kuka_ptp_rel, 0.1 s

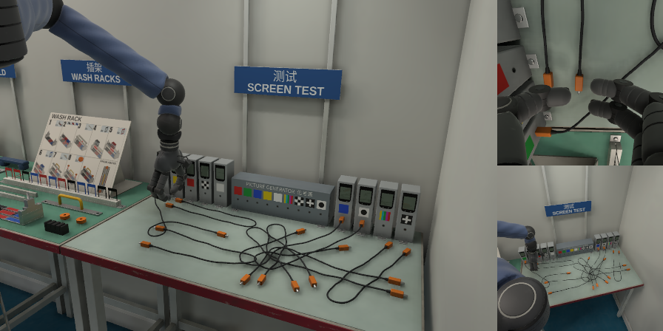R joints 100 -13 125 112 60 -10 31, 649 -472 46, 13 6 -99, -80 60 -7, 22, tips 0 -23 159, 15 22 160, -15 22 160. Torso joints 768. Base. Camera -601 -589 543, 95 -12 -30, -12 -99 2

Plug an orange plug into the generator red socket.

PTP_REL {A1 -0.51, A2 0.27, A3 0.14, A4 -0.45, A5 -0.17, A6 -0.31, A7 0.12}
GRIP(22.5)
